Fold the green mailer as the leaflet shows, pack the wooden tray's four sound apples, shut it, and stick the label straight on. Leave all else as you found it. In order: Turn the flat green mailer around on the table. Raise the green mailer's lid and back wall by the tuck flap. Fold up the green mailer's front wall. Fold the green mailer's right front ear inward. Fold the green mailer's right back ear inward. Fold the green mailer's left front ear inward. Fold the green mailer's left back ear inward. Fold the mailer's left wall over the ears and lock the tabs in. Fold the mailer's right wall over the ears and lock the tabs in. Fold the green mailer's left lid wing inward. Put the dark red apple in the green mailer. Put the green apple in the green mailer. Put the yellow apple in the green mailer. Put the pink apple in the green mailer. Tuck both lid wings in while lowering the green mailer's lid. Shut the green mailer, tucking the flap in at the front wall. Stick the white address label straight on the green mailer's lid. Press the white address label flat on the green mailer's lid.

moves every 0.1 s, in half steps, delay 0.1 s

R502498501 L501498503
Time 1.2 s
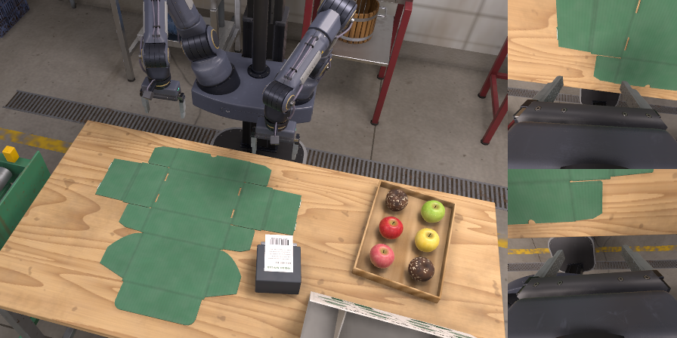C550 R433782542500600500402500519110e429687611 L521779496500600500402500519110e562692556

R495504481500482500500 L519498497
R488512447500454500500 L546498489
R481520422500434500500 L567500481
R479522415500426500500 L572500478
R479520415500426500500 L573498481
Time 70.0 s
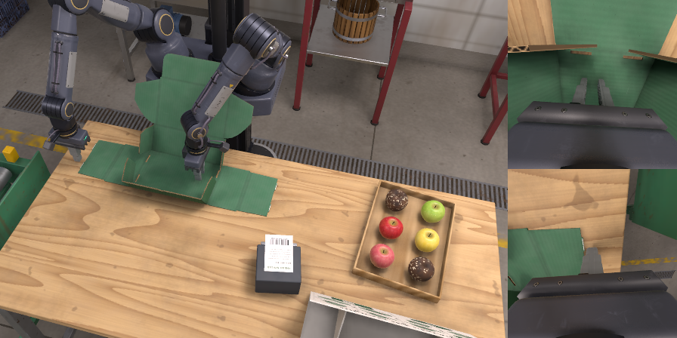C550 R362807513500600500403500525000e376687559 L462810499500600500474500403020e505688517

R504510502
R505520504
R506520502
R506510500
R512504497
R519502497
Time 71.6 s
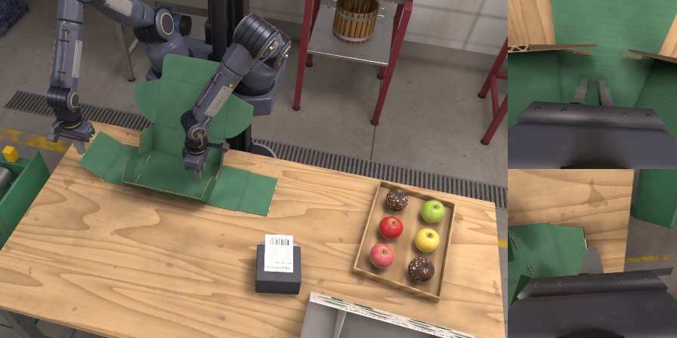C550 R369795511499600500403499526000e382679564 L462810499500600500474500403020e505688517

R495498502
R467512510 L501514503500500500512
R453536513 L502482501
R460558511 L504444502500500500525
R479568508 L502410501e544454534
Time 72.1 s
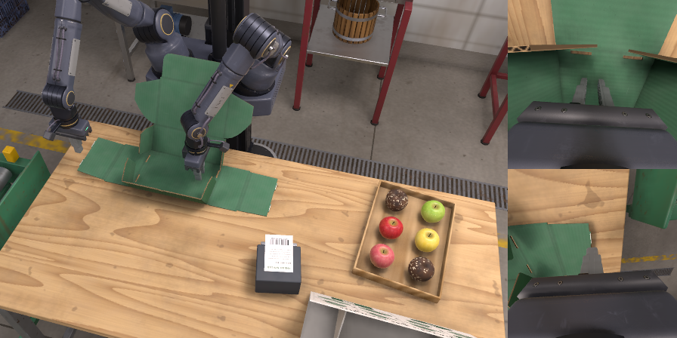C550 R363799512500600500403500525000e377683562 L462807499500600500475500403022e507685519

R496564505 L505400504500500500531e547454537
R504542502 L508402501
L516410498500500500528
L536434498497500501500
R502500501 L556464496497500501535
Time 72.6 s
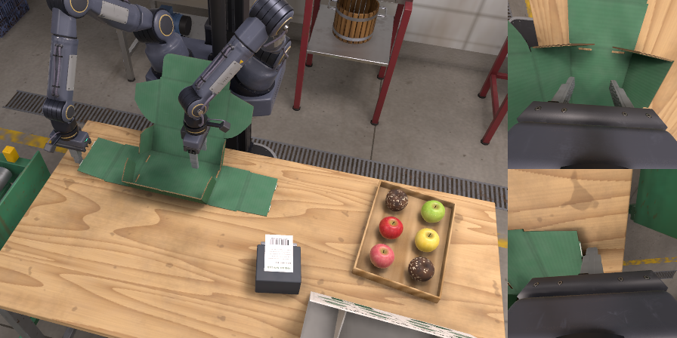C550 R362810513500600500403500525000e375688558 L465783498500600499474499403081e519674530

R502500501 L568486494497500501500
L566494493497500501500
L545498497
L517500501498500499500
hold
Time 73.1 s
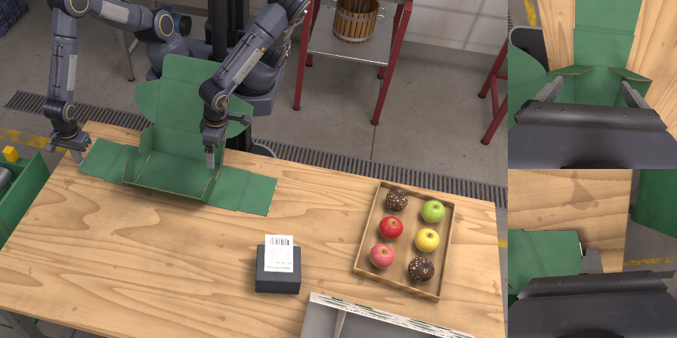C550 R362810513500600500403500525000e375688558 L478780497499600497474497403109e527671535

hold
hold
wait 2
L504500502
hold
hold
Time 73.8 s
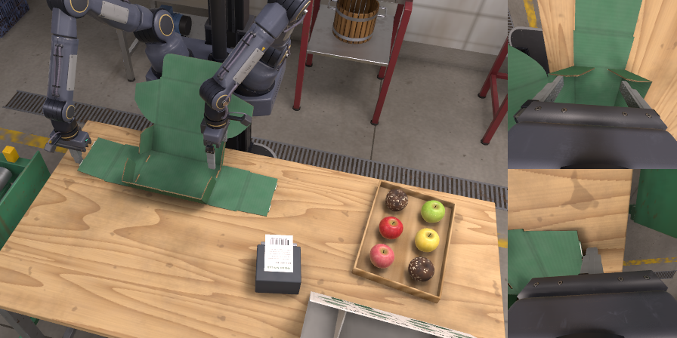C550 R362810513500600500403500525000e375688558 L478780497500600497474497403109e527671535

hold
L502506501
L503512499497500501500
L503522499492500503500
L500526500485500505500
L498518495
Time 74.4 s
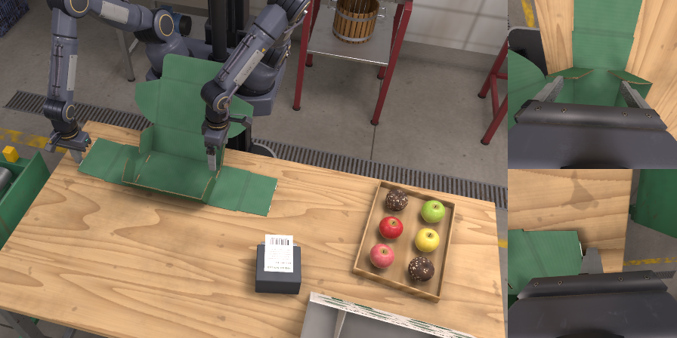C550 R362810513500600500403500525000e375688558 L479784497498600494475493404109e526671535

L497510488
L495514470495500502500e494514478
L491514459490500502500e492516477
R510500498 L490518452483498504500
R517500496498500495500 L491520455482498506500
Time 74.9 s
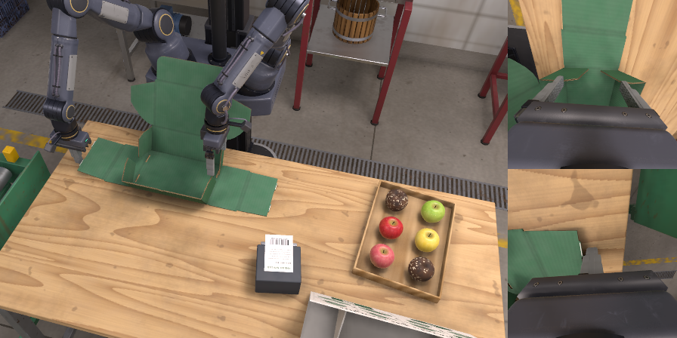C550 R362810513500600500403500525000e376688558 L477784490497599489474488404107e524673531

R521490496493500471500 L495522472497500501500
R518476499487500443500 L499522491512500497500
R521460496482500425500 L498514499512500497500
R529450493478500423500 L499508502504500500490
R541446491479502426500 L501508507498500499500
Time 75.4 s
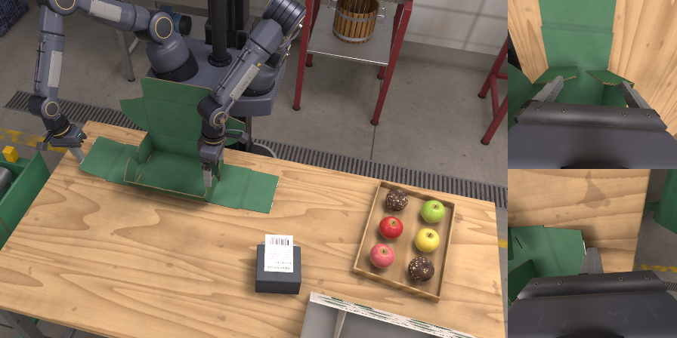C550 R367805512539592491411540523000e358696572 L475787485498600491475491404109e523677527

R549448488482500434500 L504510510497500501476
R553454488487500453500 L505512515500500500500
R551468487493500475500e487514510 L503514512504500500480
R543504490e493516497 L502516516507500499500
R535540493 L499516513509500499490
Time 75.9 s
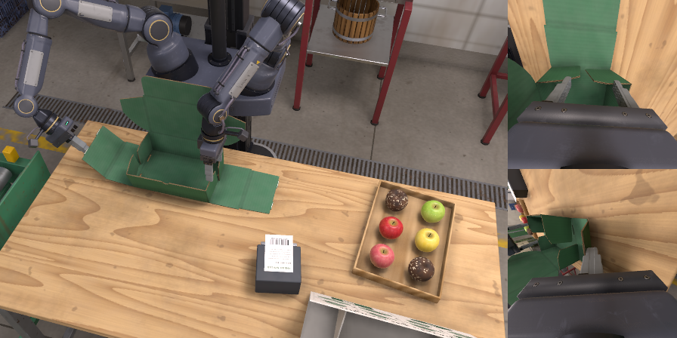C550 R378794508572567481435574517000e351704577 L475788488498600492474491404070e522676527

R530560495501500503500 L497516516512500497500
R526560494502500505500 L497516512512500497500
R521548496501500507500 L500516511509500499500
R516534498501500509500 L501516507506500500500
R509516499501500509500
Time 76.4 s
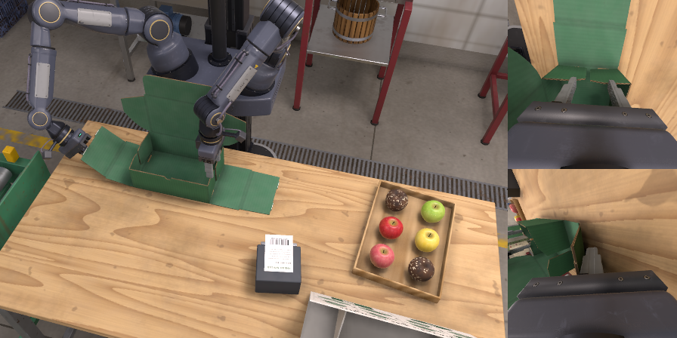C550 R384807507570569482433572517000e350710571 L475789490500600499474499403060e522678525

R504504500501500507500
hold
hold
R512488503501500498500
R524474504
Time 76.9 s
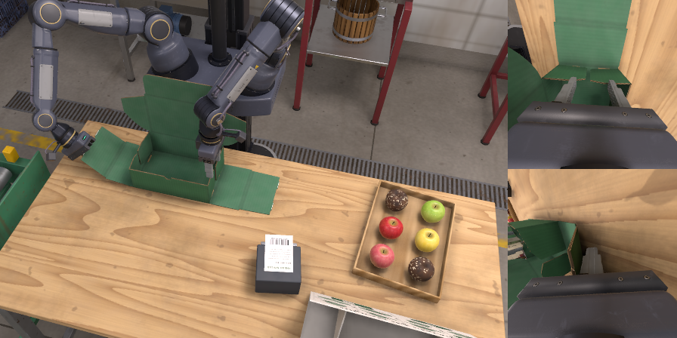C550 R385809507567572482431570518000e351709571 L475789490500600499474499403060e522678525

R539464501500500496500
R545460495
R557456489500498496500
R558454486499498497512
R562458487500498500500
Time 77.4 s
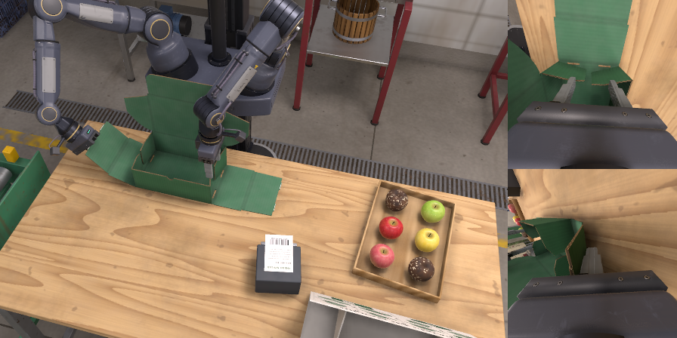C550 R392799506569570482432571518000e354702572 L475788490501600499475499403065e522678525

R555466488501498503526
R552472490501500507500
R550478491503500512527
R537480494507498520500
R523478497505498524500
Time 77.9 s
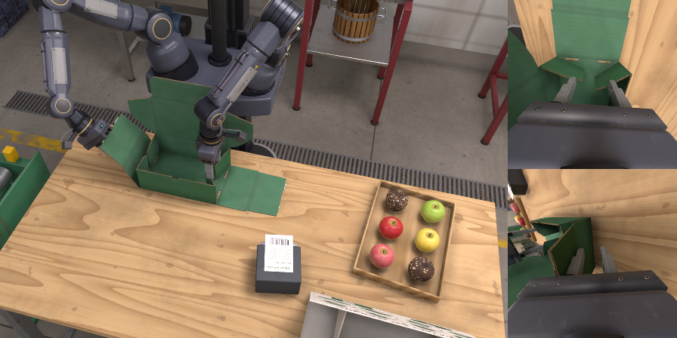C550 R404791503564575483428566519038e362692569 L475789489500600498475498403062e522678525

R512482498504500517500
hold
hold
hold
hold
